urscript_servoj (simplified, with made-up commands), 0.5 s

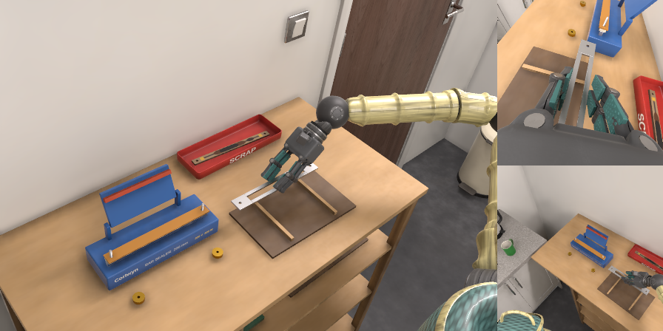R joints 144 68 42 117 -39 -47 132, 662 -249 91, 22 72 -66, 96 -30 0, 37. Torso joints 462. Base. Camera 249 663 1054, 35 -64 -68, -83 -55 9
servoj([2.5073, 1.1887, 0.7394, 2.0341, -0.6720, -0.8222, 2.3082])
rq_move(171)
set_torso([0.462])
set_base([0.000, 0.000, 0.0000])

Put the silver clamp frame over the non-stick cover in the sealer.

servoj([2.4504, 0.9610, 0.8368, 1.9628, -0.5743, -0.7214, 2.3784])
rq_move(196)
set_base([0.000, 0.000, -0.0002])
